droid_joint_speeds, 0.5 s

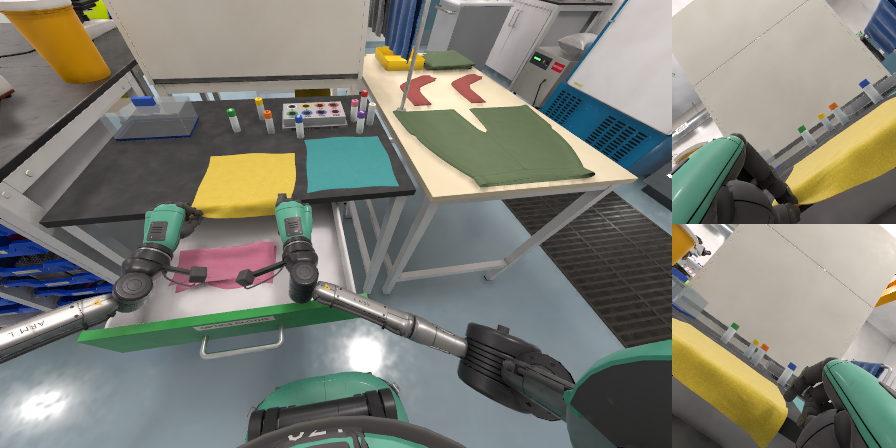R joints 29 15 -61 102 -57 -58 80, 539 52 816, 75 8 -66, 66 5 75, 43, tips 15 7 124, 15 87 125, 6 43 74, -10 40 66, -21 39 59. L joints 47 73 -78 113 -57 -46 129, 558 268 820, 76 -10 -64, -64 6 -76, 0, tips 15 -39 125, 18 -49 125, 6 -45 63, -10 -43 56, -22 -41 51. Torso joints 207. Base. Head -8 42. Camera 154 -11 1248, 61 -10 -78, -14 -99 2

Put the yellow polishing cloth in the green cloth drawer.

[0.06, -0.06, 0.13, 0.12, 0.54, -0.13, -0.42, 0.54, 0.000, 0.000, 0.000, 0.000, 0.000, 0.000, 0.000, 0.000, 0.000, 0.000, 0.000, 0.000, 0.000, 0.000, 0.000, 0.00, 0.00, 0.00, 0.00, 0.00, 0.00, 0.00, 1.00, 0.000, 0.000, 0.000, 0.000, 0.000, 0.000, 0.000, 0.000, 0.000, 0.000, 0.000, 0.000, 0.000, 0.000, 0.000, 0.000, 0.000, 0.000, 0.000, 0.00, 0.00]
